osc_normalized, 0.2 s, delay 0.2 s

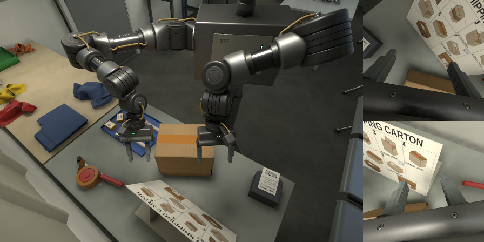R 550 -326 320, 56 10 -82, 18 -98 0, 55. L 539 -53 364, 39 8 -92, 22 -98 0, 90. Base. Camera 846 -90 941, -61 -14 -78, -17 98 -4

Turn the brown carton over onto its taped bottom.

[0.000, 0.000, 0.000, 0.000, 0.000, 0.000, 0.00, 0.000, 0.000, 0.000, 0.000, 0.000, 0.000, -0.63, -0.310, 0.007, -0.075]
